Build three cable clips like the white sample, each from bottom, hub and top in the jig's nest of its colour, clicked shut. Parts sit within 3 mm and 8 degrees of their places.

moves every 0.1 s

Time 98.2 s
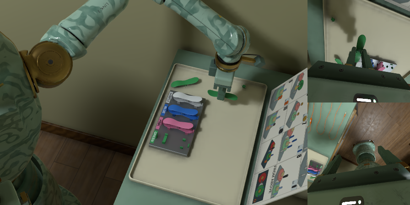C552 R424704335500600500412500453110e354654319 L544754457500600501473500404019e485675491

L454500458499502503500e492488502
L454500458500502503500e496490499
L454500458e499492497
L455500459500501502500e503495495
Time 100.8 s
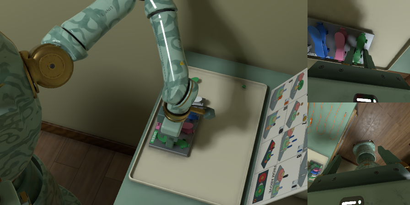C552 R424704335500600500412500453110e354654319 L510764426494600501468499405028e490673485

hold
hold
L500491500e498501502
L501483501500499500497
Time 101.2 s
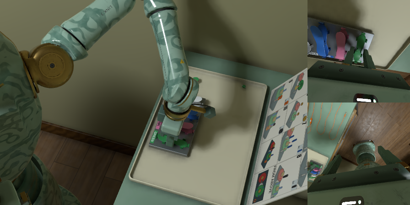C552 R425704335500600500412500453110e354654319 L510761426494600501469499405028e490673486

L507479507500494500500
L514480514500488500500
L526485524500484499500
L535493534500481499500e489494508
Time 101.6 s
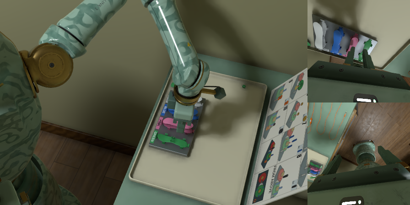C552 R424704335500600500412500453110e354654319 L518754434495600500487499401025e485669488

L540498539500479499500e493500506
L542500541501478499500e497502503
L542500540501478498500e501503500
L543500540501477498500
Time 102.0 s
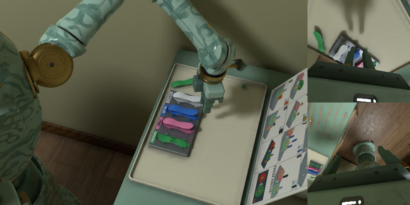C552 R424704335500600500412500453110e354654319 L536754450496600498519499402025e484669490

L543500541501477498500
L543500541501477498500
L543501541501477499500
L543503540501478499500
